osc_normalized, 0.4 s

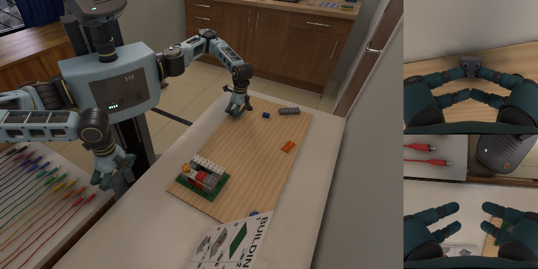R 385 -132 876, 0 0 -100, -50 86 0, 32, tips 19 -24 109, 19 24 109, -19 24 109, -19 -24 109. L 254 459 778, 0 0 -100, -26 97 0, 20, tips 19 18 109, 19 -18 109, -19 -6 104, -19 6 104. Base. Camera 870 -124 1451, -61 38 -69, 54 84 -2

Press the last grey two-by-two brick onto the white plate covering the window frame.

[-0.002, 0.001, 0.001, 0.000, 0.000, 0.000, 0.42, 0.000, 0.000, 0.000, 0.000, 0.000, 0.000, 0.000, 0.000, 0.000, 0.000, 0.000, 0.000, 0.138, -0.166, 0.347, -0.003, 0.004, -0.204, 0.91, 0.000, 0.000, 0.000, 0.000, 0.006, -0.003, 0.000, 0.000, 0.000, 0.000, 0.004, 0.007, 0.000, 0.000, 0.000]
